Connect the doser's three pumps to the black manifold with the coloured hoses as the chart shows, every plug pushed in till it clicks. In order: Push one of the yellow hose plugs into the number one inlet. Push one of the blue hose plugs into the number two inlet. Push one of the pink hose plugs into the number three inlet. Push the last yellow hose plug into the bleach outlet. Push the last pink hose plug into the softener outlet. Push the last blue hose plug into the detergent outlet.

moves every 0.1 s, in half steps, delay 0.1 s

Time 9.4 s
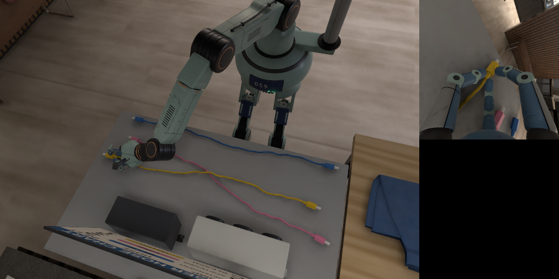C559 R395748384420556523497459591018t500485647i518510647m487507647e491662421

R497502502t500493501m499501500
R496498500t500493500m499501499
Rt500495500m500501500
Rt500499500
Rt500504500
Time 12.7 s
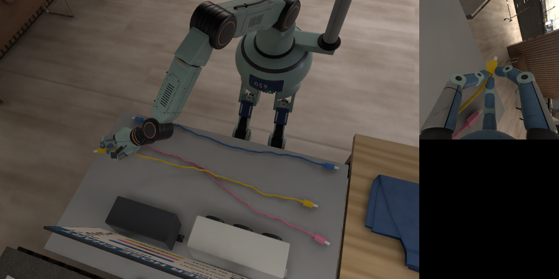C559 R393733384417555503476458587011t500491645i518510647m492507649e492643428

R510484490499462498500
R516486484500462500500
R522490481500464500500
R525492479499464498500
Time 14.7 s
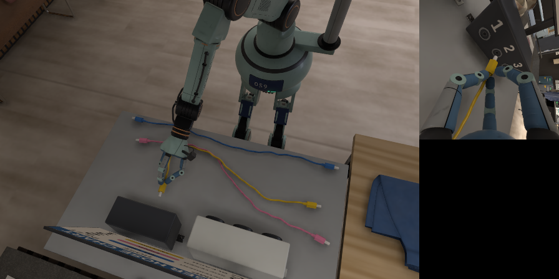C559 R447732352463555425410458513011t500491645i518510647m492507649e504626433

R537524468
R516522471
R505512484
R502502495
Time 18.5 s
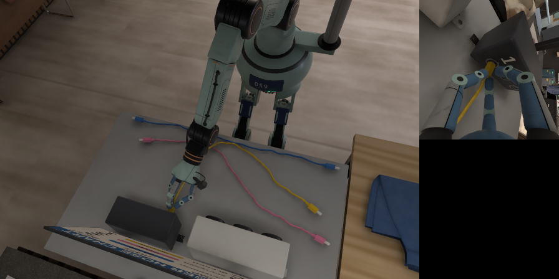C559 R455737333457558431411459520013t500489647i518510647m490506648e509634422

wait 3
Rt500491500m497502500
Rt500486499m496503500
R497508504t500483498m494504500
Rt500487499m493503501
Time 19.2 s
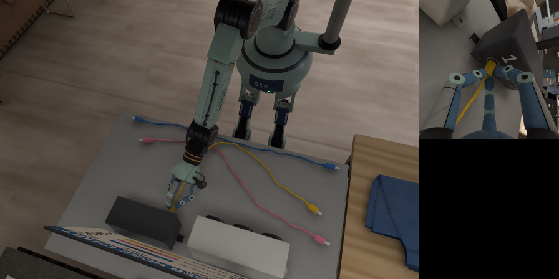C559 R454738334457559431411459520017t500483647i518510647m490507647e509634423

Rt500502501m498500501
Rt500510502m501499500
Rt500511501
Rt500507500m502499499
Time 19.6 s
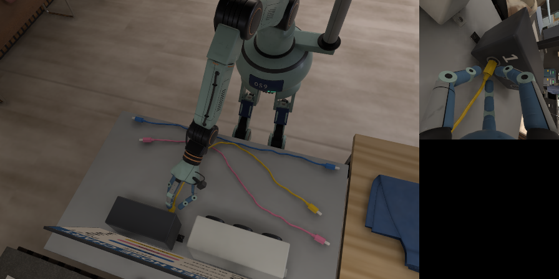C559 R454738334457559431411459520025t500477647i518510647m485509648e509634422

hold
Rt500503499
Rt500503499
Rt500504498
hold
R498500501499494498500t500502498
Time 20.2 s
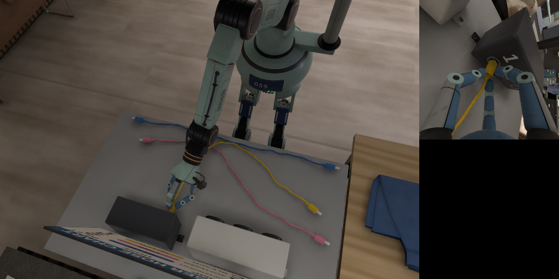C559 R454738334457559431411459520018t500485647i518510647m486508647e509634422

R498502501499486498500t500500499
R497502504500484500500t500498501
R499502503500484500500t500497502
R501502502499484498500
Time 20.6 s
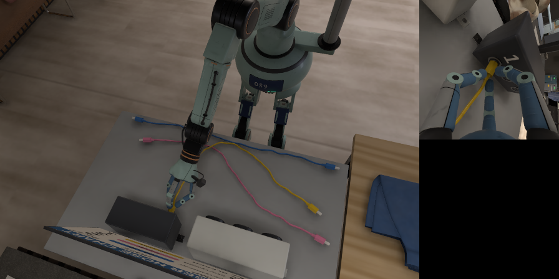C559 R454738334462559428410459514017t500487645i518510647m486508647e507634424

R499502503499486498500
R499502503500486500500
R499502503500486500500
R499504503500490500500
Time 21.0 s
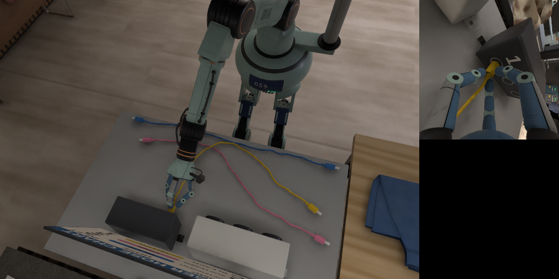C559 R454739335472559424409459503019t500484647i518510647m486508647e504635425

R498506501t500501500
R500504500
hold
hold
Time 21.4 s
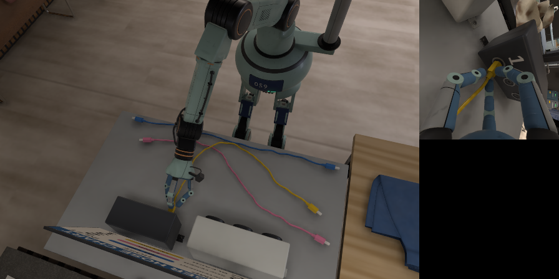C559 R454740335475559423409459499018t500485647i518510647m487508647e503635425

Rt500507500i493496500m507496500
hold
hold
Rt500506499i492496498m506496498
Rt500509496i488494495m509494495
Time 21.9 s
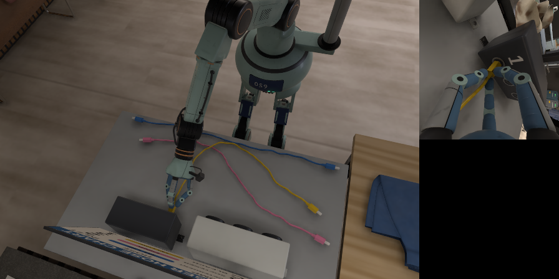C559 R454739335475559423409459499012t500489648i516509649m490506649e503635425

Rt500512495i485492493m512492493
Rt500514493i483490490m514490491
Rt500515491i481489489m517488489
Rt500517489i480488488m518487487
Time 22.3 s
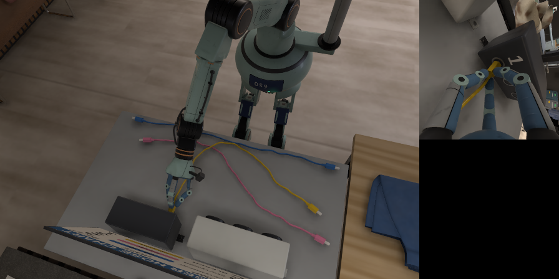C559 R454739335475558423409459499010t500490648i515509648m490506648e503635425

hold
hold
hold
R501502497
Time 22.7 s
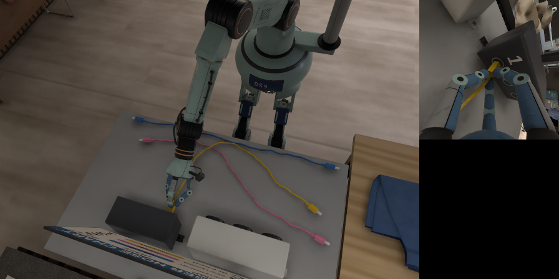C559 R454739335475558423409459499009t500490647i514509648m490506648e503635425

R499500494
R497498486
R496500480t500503500i497496498m505496498
R494502476t500504499i497494497m507494496
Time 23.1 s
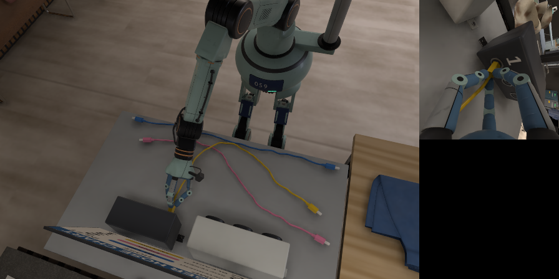C559 R454738335475559423409459499008t500490647i512509647m490506648e503635425

R493504472t500507499i497493497m512494495
R494500476t500511497i497494498m516493493
R494500476t500515494m521494490
R494502481t500517491i496496499m523493487
